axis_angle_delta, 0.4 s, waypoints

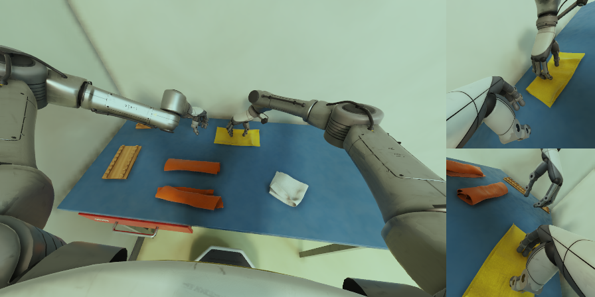R 724 -10 154, 0 2 -100, -1 100 2, 51, tips 13 18 134, 25 84 135, 7 84 135, -12 85 131. L 662 176 231, -1 1 -100, -93 36 1, 39, tips 14 -23 134, 25 -78 135, 7 -78 136, -12 -79 132. Base. Head 6 50. Camera 134 9 736, 63 7 -77, 11 -99 0

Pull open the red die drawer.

right position: 0.0 0.0 -0.8; gripper: 5.1; thumb: 0.0 0.0 0.0; index: 0.0 0.0 0.0; middle: 0.0 0.0 0.0; ring: 0.0 0.0 0.0
left position: 0.0 0.0 0.0; thumb: 0.0 0.0 0.0; index: 0.0 0.1 0.0; middle: 0.0 0.0 0.0; ring: 0.0 0.0 0.0
base: 0.0 0.0 0.0
head: 0.1 0.0
